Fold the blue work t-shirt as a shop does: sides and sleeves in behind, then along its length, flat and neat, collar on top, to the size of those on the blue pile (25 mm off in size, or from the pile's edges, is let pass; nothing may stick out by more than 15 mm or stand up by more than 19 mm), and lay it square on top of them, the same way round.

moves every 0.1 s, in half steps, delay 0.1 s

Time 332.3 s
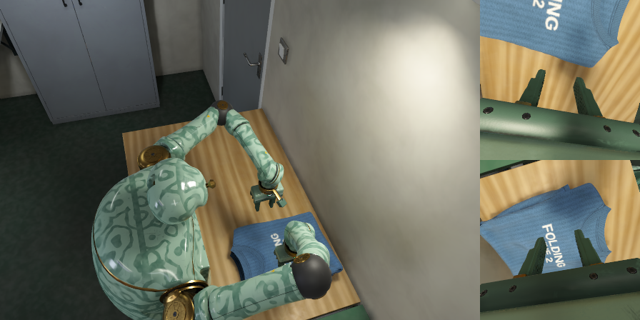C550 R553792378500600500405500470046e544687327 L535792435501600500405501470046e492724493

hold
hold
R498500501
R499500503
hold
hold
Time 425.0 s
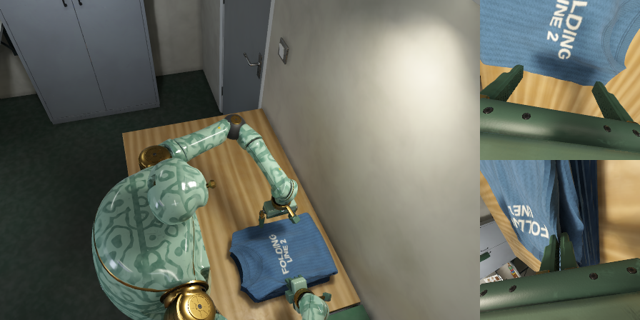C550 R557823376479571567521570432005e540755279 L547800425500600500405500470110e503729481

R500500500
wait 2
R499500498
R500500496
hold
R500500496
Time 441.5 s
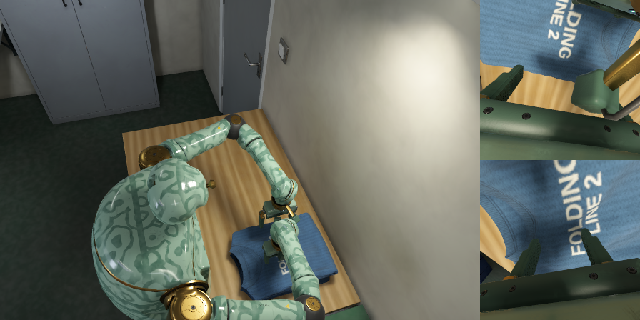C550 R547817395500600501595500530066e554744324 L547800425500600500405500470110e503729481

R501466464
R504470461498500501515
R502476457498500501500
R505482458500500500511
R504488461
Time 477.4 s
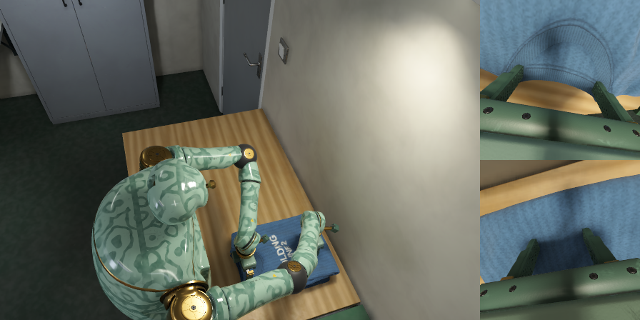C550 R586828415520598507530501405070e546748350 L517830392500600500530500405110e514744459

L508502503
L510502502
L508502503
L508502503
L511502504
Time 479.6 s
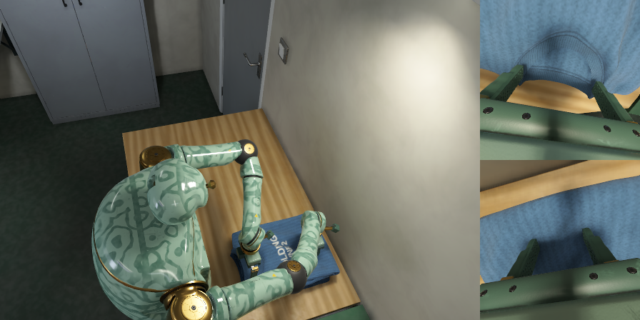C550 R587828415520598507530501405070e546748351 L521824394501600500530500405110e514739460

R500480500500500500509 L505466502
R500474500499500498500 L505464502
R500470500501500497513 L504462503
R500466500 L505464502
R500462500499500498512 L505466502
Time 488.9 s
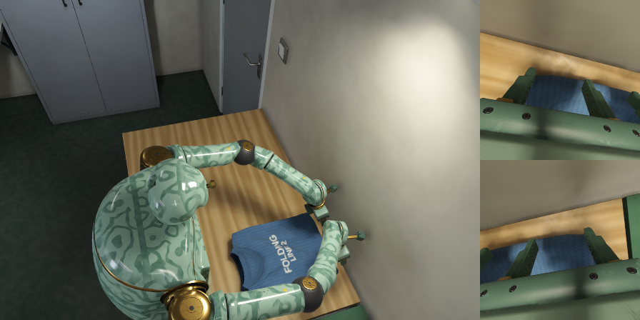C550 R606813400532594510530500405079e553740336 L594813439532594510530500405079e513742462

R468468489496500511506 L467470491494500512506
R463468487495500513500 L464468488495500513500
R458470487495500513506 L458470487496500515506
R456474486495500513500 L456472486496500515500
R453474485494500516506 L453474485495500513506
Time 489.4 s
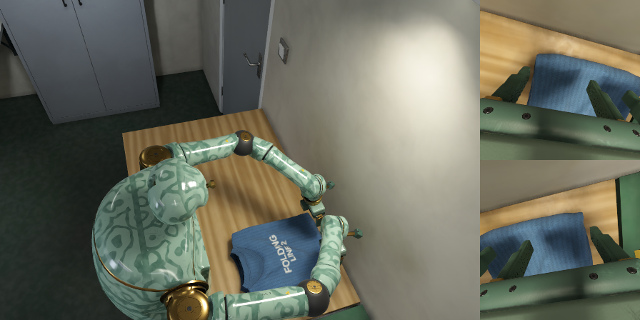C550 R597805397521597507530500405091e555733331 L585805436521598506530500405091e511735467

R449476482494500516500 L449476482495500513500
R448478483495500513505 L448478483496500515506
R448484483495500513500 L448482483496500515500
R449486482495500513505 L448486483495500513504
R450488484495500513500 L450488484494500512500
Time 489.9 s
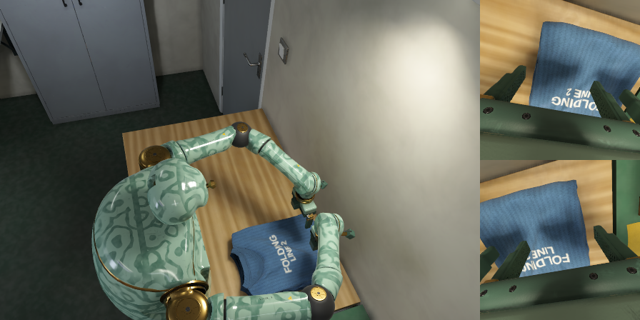C550 R583800393509600503530500405107e556727325 L571800432509600503530500405107e509730472

R453490485496500511503 L453490485496500511503
R458494487497500508500 L457494485496500511500
R465496486497500508500 L464496488498500510500
R479498492 L480496494
R493498499499500503500
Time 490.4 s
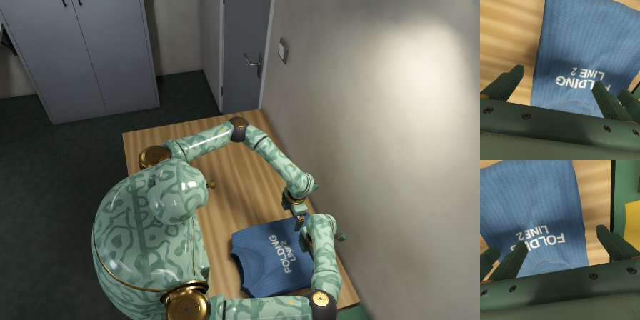C550 R573798389501600500530500405110e556724321 L560798429500600500530500405110e507728476

hold
hold
R495498489 L490498507
R492496479 L480498514
R493496470e500488471 L474496521
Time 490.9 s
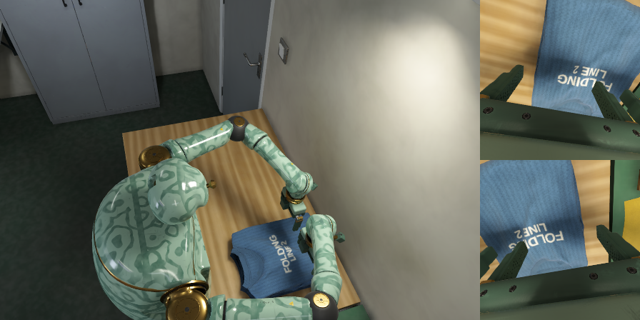C550 R572798388500600500530500405110e556724320 L559798430500600500530500405110e506727477

R493496466 L474496524
R494496463 L474496525
R494496463 L474496524
R494496468 L475496523
R495496476 L480498518
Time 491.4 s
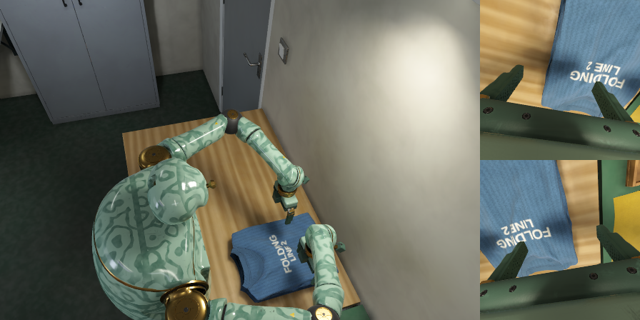C550 R570797378500600500530500405110e556722311 L552797436500600500530500405110e500726484

R496498486 L489498510
R497498495
hold
hold
R487500500 L488498493
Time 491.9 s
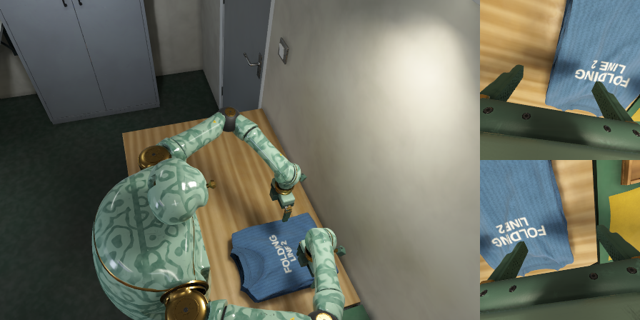C550 R570796376500600500530500405110e555721308 L550797438500600500530500405110e498726487

R472500498 L475498485
R461498496 L466500480
R454498497 L460500477
R452500496 L457498474
R447500496 L454498473
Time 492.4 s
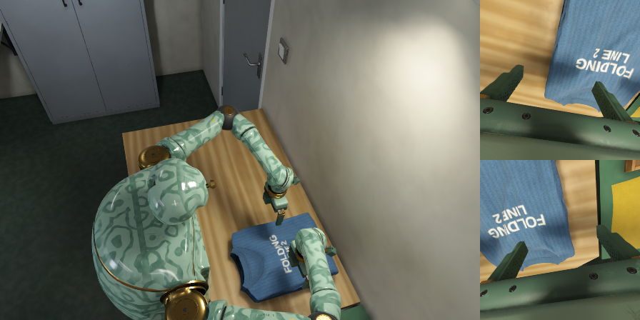C550 R561796375500600500530500405110e555720307 L542797433500600500530500405110e497725488

R445498495501500502500 L453498471
R443498496 L452498469
R443500496 L452500469
R445500497 L453500471
R450498497 L457498474
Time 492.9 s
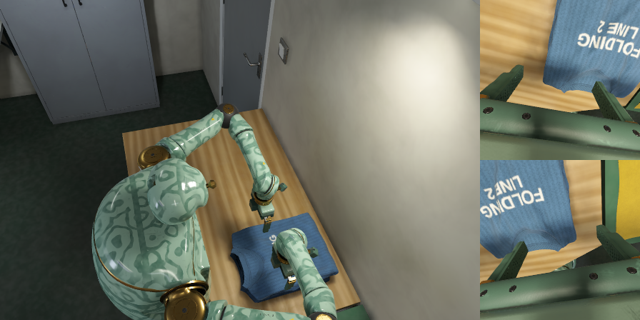C550 R546797374500600500530500405110e555718306 L530796426501600500530500405110e497723488

R454498497 L459498475
R459500497 L466500479501500502500
R466500498 L472500482
R481500498 L484498490
hold
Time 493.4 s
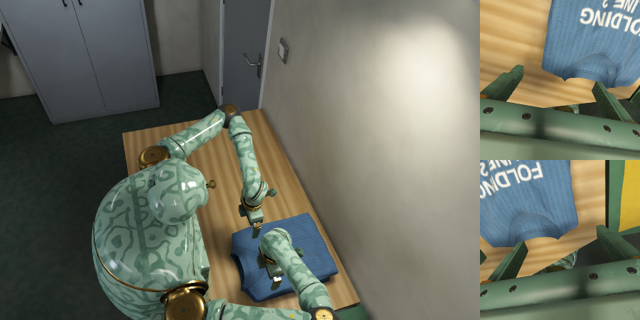C550 R535797374500600500530500405110e555716308 L521796420500600500530500405110e498721486

hold
L500500500
R499498498 L498500501
R498496490 L493500508
R496496482 L487500515
R496496473 L482496522
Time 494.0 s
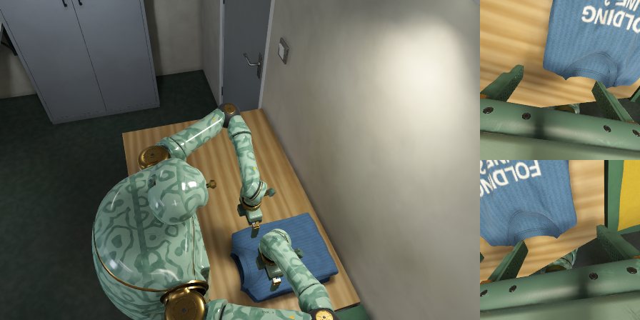C550 R535796372500600500530500405110e555716307 L520796421500600500530500405110e498721487

R498494468 L479494525
R499494465 L477494526
R499496465 L479496525
R497496470 L482496524
R498496477 L484496518
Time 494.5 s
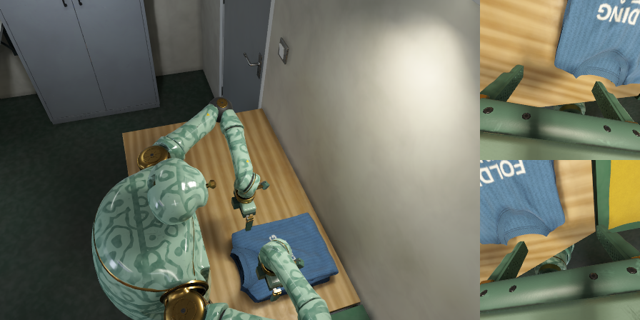C550 R535795364500600501530501405110e553716298 L514795428500600500530500405110e491721493

L490498511
R500498496
hold
hold
R512502506499492498496 L512500501498508501496
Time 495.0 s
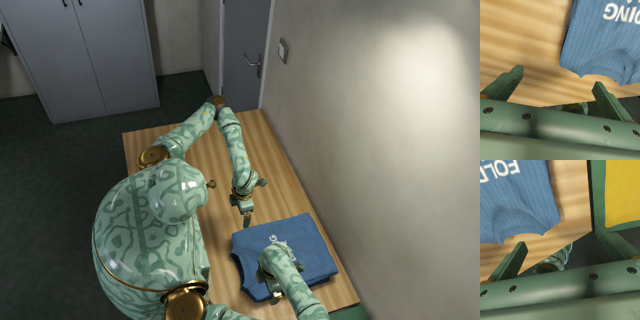C550 R535795361500600500530500405110e552715295 L513795430500600500530500405110e488720496

R526502512499484498491 L522500505498516501491
R534504515500480500500 L530504508500520500500
R536504516500478500494 L534504506499522498494
R539506517500476500500 L534506506499526498500
R540506519500474500492 L535506508500528500493
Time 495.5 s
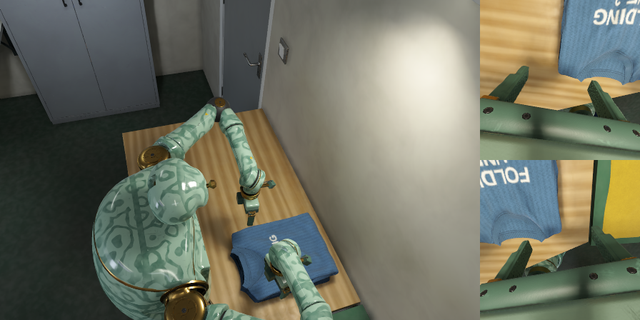C550 R542796365500600500545500411095e553717297 L520796431500600499514499401095e489722495

R543508520500472500500 L537508509500528500500
R544510519500470500493 L538510506499530498492
R543514517502468499500 L538514506501532497500
R542516518501466497492 L537516509501534497492
R542516518501464497500 L537516507500534500500
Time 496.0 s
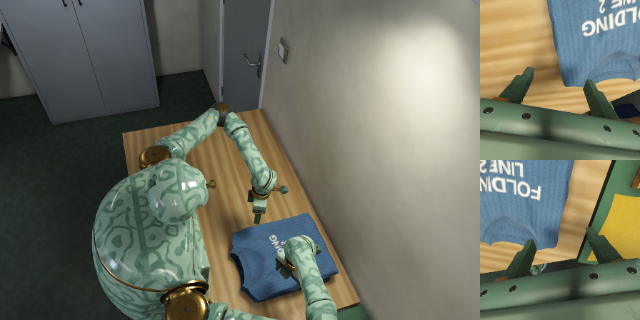C550 R554799370499600500569500427072e554722300 L530799433500600500485500401072e491726493

R540518519500464500491 L537518507500536500491
R537522518500464500500 L534520506499536498500
R536524516501464497492 L531522505499536498492
R534524515501464497500 L529524506499536498500
R530526512500464500492 L525528506501536497492
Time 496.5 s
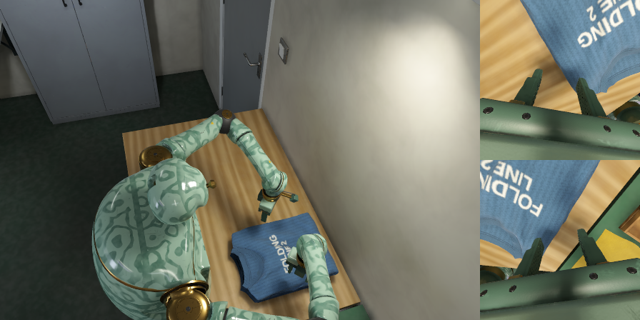C550 R565805375500600499589500455055e555729306 L540805435499600499452499412055e494732490

R526528512500464500500 L522528505501536497500
R525530510502464499492 L521530503499536498492
R522532509501466497500 L520532504500534500500
R518532509501466497493 L517532503500534500493
R515530508502468499500 L514530502499534498500
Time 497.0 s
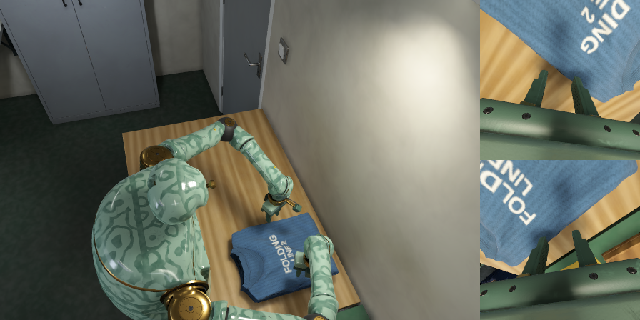C550 R572813378500600499599500487032e555736310 L546813436499600500426499433032e496739487

R512530507500468500493 L510530502499532498494
R511532504499470498500 L507532501501528497500
R508532503500472500495 L507532501501528497494
R506528504502474499500 L504530500500526500500
R504526503502478499496 L504526500500522500496
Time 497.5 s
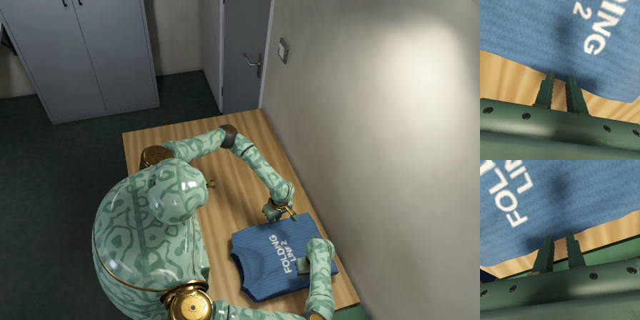C550 R575822379499600499599501516020e554744314 L549822437500600500410500457020e497746484

R503524501500480500500 L503524501500520500500
R502522499499482498500 L500522500499518498500
R500516500 L500516500499510498500
R498510501 L500510500
R500506500 L500506500
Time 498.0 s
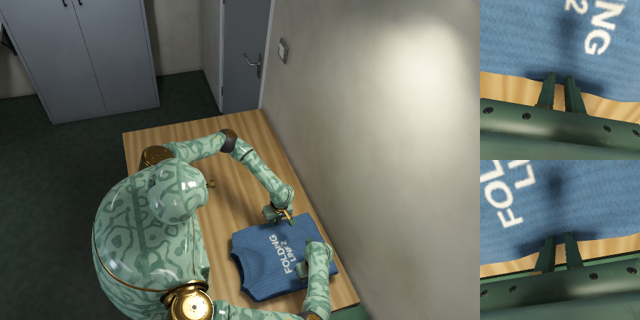C550 R576828380500600499595500530016e553748315 L550828437500600499405500470016e497751483

R500504500 L499506498
hold
hold
L498502501
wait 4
R498504501501500502500 L498506501503500501500
R499508503 L498508501
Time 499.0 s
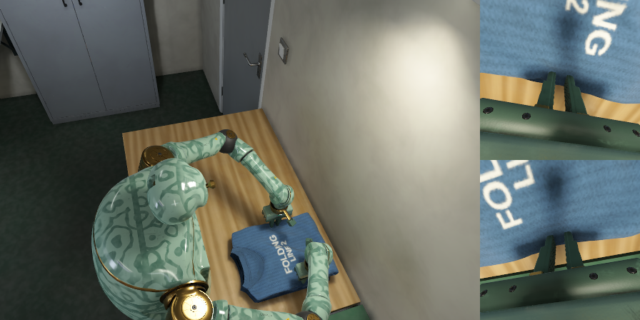C550 R576828380501600499596500530016e553749316 L550828437500600499405500470016e497751483

R499508503503498501500 L498508501
hold
R500506500500500500500
hold
hold
R499502503 L498502501
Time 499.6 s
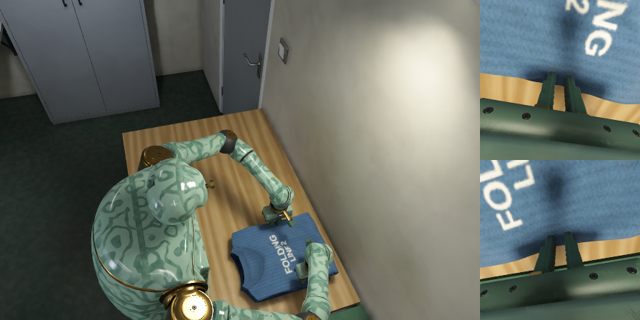C550 R576828380500600500595500530016e553749315 L550828437500600500404500470016e497751482

R499478503 L498478501
R504456503 L503456501
R521460508 L523462507
R539482513 L541482512
R552498515 L553498515
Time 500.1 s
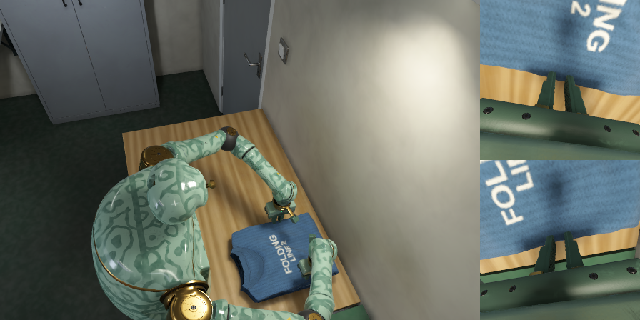C550 R579822381500600500595500530016e554746315 L553822438500600500405500470016e498748483

R552506515 L554506516
R529522510 L531520510
R508534503 L508534503
R497534499 L499534498
R500524500 L500524500
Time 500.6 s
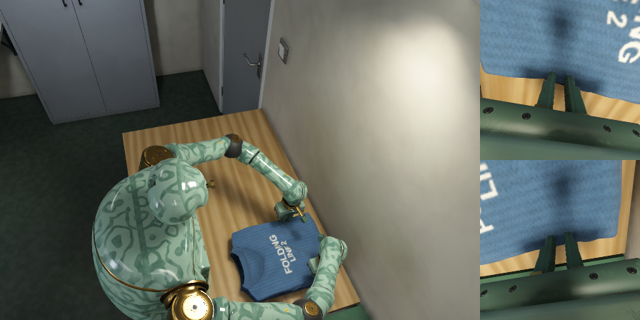C550 R587827384499600500595501530016e553749324 L561827440499600500405499470016e502751477

R500512500
L498508501
R500508500
hold
hold
R500502500 L498502501
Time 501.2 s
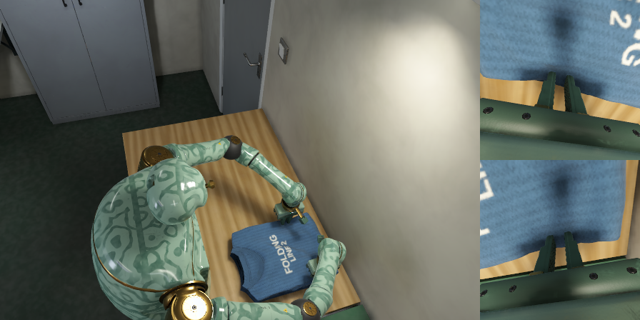C550 R587828384500600500595500530016e552751324 L562828440500600500405500470016e502752476

R500478500 L500480500
R502456499500500500496 L505458502
R511462504 L523460507
R521482508 L541480512
R527498511 L552498515
